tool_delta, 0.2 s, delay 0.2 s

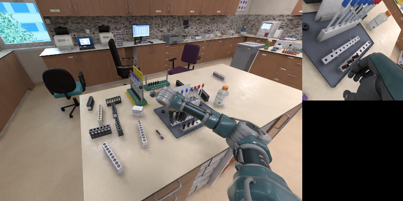R 135 496 499, 3 99 -12, 71 6 70, 27, tips 15 26 124, 21 67 126, 4 68 125, -13 69 122, -27 71 109. Base. Head -29 35. Camera 655, 0 58 81, 100 0 0

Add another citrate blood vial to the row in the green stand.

R492534501498502484501t500500500i500500500m500500500r500500500l500500500 B500500500 E501499
